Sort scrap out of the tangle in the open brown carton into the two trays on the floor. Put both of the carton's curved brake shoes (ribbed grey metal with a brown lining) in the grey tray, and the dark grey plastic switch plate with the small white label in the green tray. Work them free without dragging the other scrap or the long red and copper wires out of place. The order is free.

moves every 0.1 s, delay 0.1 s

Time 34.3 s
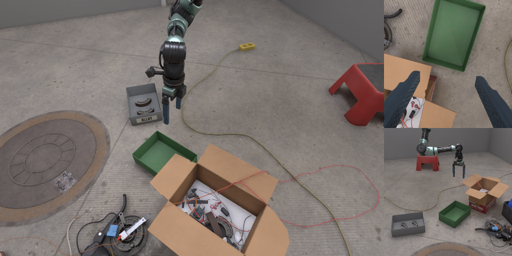C550 R479643384491600497542507591080e487587461

hold
R504500494500496500500
R509499486500490501493
R515499477499483502500
R519498469499478503495
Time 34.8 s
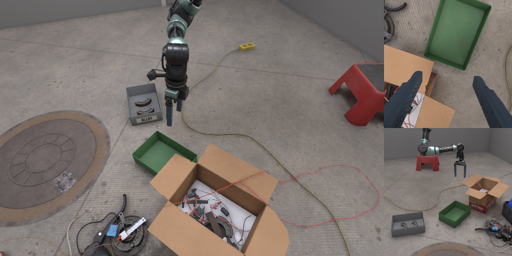C550 R483643378490599495528508596073e485586456

R522498464499475503500
R524498462499474503495
R524498462499473503500
R524498463499473503496
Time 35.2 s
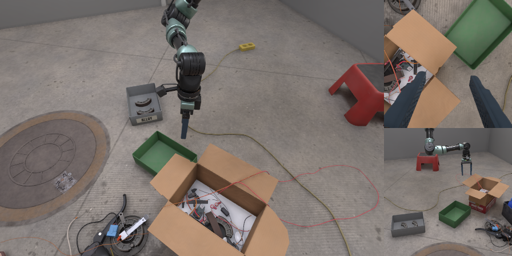C550 R492642364488599491494508599063e482584445

R524498462499473503500
R524498462499473502495
R524498462499473502500
R524497462498474503495
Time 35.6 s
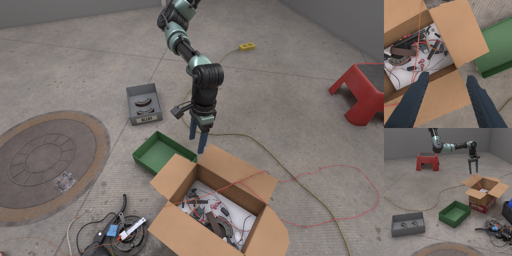C550 R502641347489598486454508588054e481579429

R525498463498474503500
R525498463499473503496
R524498463499473503500
R524497462499473502495
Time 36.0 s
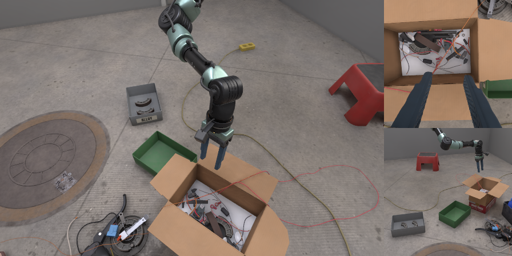C550 R513641331492598481422506562045e485572412

R525498463499473502500
R525498463498473503494
R524498464498474503500
R523497465499475502500
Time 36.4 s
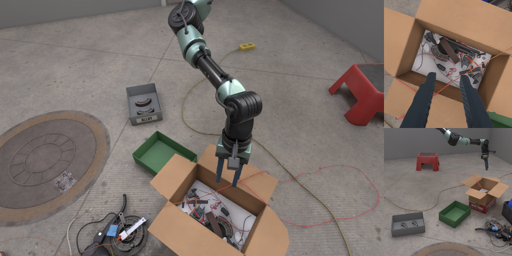C550 R524640314497597477403503526034e493566398

R519498472499479502500
R513499480499485502500
R507500488499491501500
R503500495
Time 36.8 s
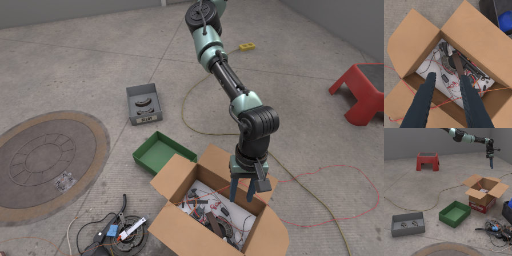C550 R531639303501597476400500497034e506560387

hold
hold
hold
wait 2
R500503500e499501499
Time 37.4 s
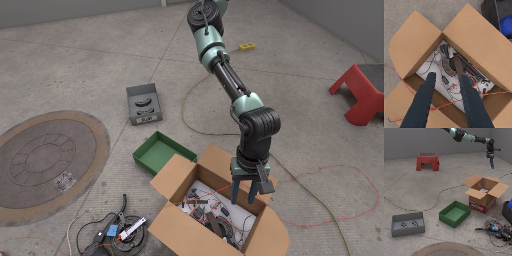C550 R531639302501597476400500497034e506560387

R500508500e499506499
R500512500e499513500
R500517500e500518500
R500522500e501521500
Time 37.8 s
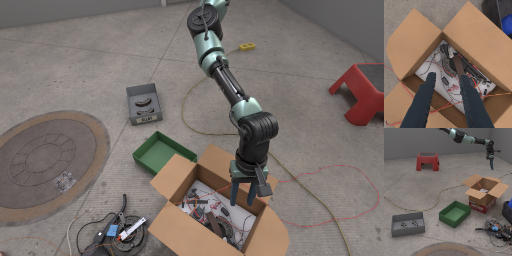C550 R531643302501597476400500497034e506563387

R500526500e502523500
R500526500e502523500
R500523500e501522500
R500520500e500521500
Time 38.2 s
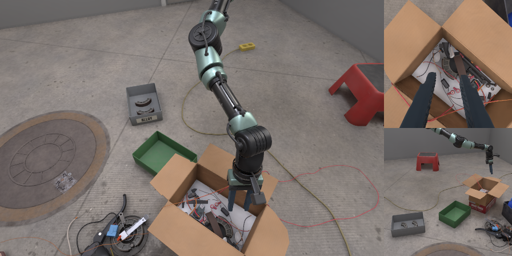C550 R531655302501597476400500497034e507573387

R500520500e500520500
R500519500e499519500
R500520500e500520500
R500519500e500520500
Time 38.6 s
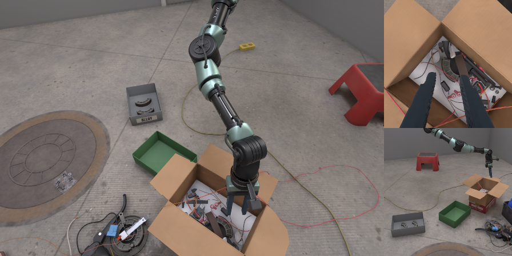C550 R531663302501597476400500497034e507582387

R500520500e500520500
R500520500e500520500
R500519500e500519500
R500518500e499519500
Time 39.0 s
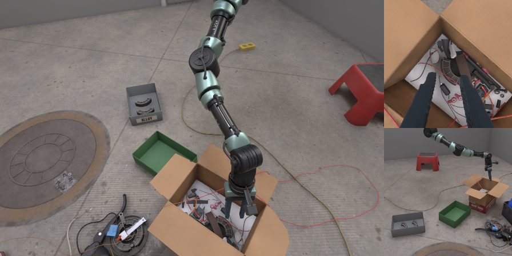C550 R531672302501597476400500497034e507591387

R500520500e500520500
R500520500e500520500
R500519500e500519500
R500519500e500519500
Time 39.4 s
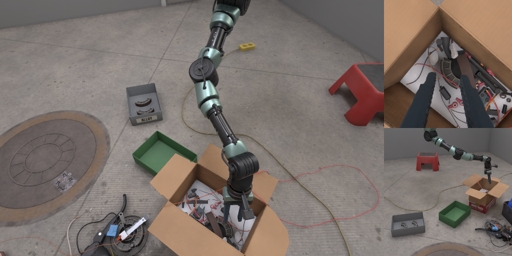C550 R531681302501597476400500497034e507600387

R500518500e500519500
R500518500e499519500
R500518500e499519500
R500515500e498518500
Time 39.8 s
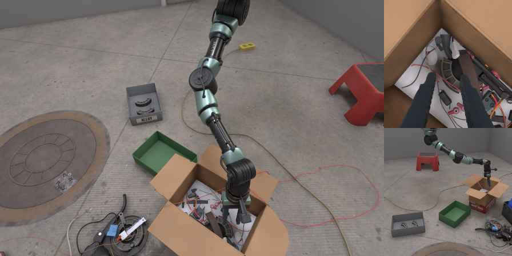C550 R531689302501597476400500497034e507608387

R500511500e498514500
R500506500e499508500
hold
hold
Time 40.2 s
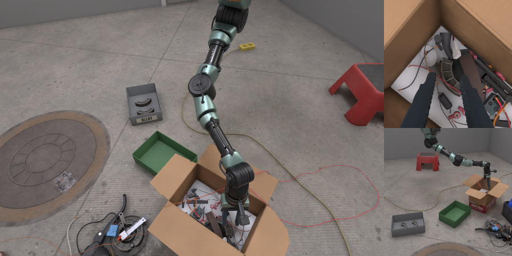C550 R531693302501597476400500497034e506614387

hold
R500501500
hold
R501508498499500500500
R502521494498500500500
R503528492497501500500
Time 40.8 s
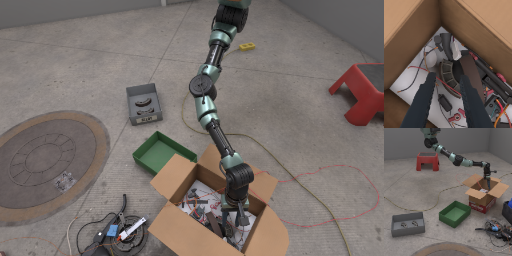C550 R532696302501597475400500497034e507615387

R503527493
R502523495498500500500
R501520498
R500515501499498500500
